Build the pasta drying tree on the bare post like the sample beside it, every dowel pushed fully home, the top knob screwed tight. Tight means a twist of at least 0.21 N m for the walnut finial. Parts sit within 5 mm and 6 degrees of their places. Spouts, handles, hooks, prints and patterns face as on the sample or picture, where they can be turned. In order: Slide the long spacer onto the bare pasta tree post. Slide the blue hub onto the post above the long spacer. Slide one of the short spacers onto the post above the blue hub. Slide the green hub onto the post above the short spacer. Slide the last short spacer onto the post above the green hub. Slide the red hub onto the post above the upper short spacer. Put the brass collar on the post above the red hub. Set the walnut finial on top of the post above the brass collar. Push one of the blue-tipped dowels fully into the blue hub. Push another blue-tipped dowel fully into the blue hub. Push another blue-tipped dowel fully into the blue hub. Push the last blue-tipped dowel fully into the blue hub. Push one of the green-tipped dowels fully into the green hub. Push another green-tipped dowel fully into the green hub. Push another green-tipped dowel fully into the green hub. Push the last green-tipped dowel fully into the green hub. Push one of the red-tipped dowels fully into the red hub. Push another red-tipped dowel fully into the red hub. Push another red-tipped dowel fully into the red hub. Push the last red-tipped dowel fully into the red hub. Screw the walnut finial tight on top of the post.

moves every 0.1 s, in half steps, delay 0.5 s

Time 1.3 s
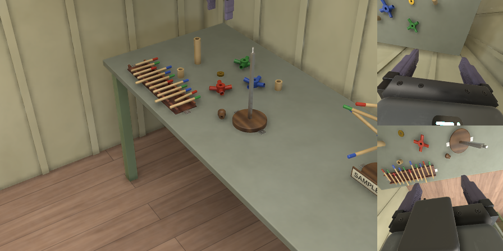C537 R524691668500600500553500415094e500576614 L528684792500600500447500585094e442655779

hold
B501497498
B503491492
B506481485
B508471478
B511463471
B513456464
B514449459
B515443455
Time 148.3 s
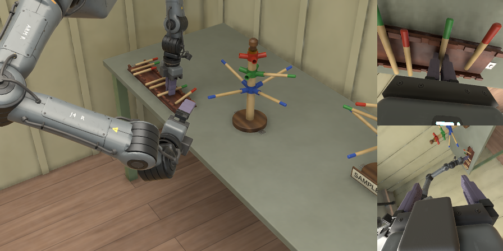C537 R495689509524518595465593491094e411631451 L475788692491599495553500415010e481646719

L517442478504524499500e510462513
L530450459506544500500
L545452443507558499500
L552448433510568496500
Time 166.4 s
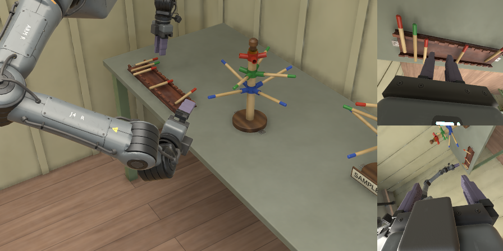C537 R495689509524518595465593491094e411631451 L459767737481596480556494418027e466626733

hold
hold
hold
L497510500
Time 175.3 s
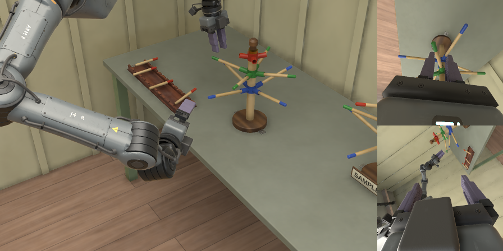C537 R495689509524518595465593491094e411631451 L520724666515598485584495554027e475619732

L450600526506580500500
L452604525506578500500e529550475
L453602523506576500500e533550471
L463594519504566499500e526554469
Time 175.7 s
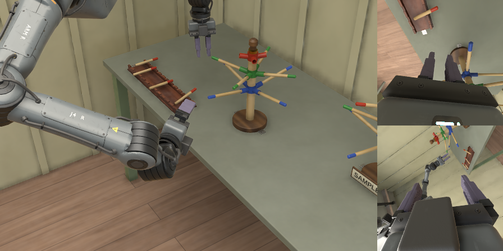C537 R495689509524518595465593491094e411631451 L507740675502599485600498497027e473621732

L471584517504552499500
L480562511501530499500
L491540503501512499500
L499520501
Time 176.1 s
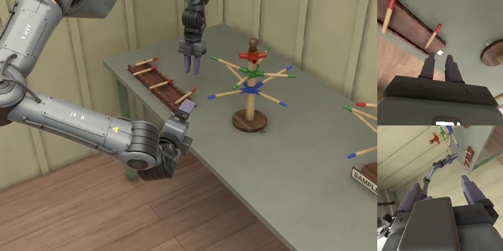C537 R495689509524518595465593491094e411630451 L496763681493599490581499441027e479632727

hold
L500500500500500500500
hold
hold
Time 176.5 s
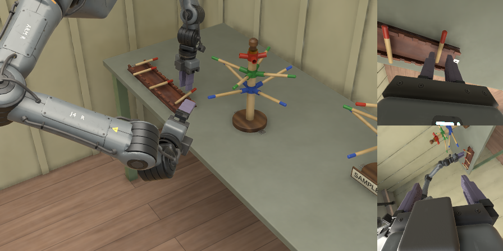C537 R495689509524518595465593491094e411630451 L491778683492599494563500422027e482642721

L497510497
L494522497500502500500
L493530496
L493534496500502500500
L493532496500502500500
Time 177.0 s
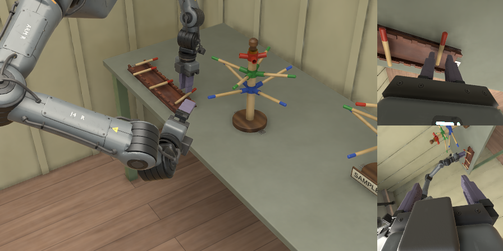C537 R495689509524518595465593491094e411630451 L491778683492599494563500422027e482642721

L493526496500502500500
L500504500500500500500
hold
hold
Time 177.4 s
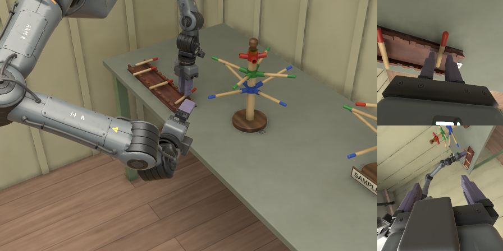C537 R495689509524518595465593491094e411630451 L490783682492599494562500422027e483647718

hold
hold
L504496501
L508492506503500497500
